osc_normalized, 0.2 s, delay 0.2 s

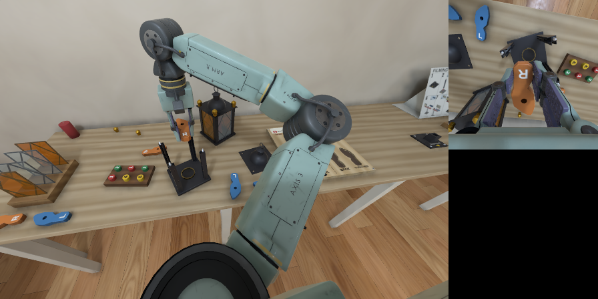R 648 0 260, -1 0 -100, -3 100 0, 32. Base. Camera 235 -20 571, 68 -19 -71, -27 -96 0

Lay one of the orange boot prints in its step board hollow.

[0.000, 0.000, 0.000, 0.000, 0.000, 0.000, 0.62, 0.044, -0.254, -0.014]
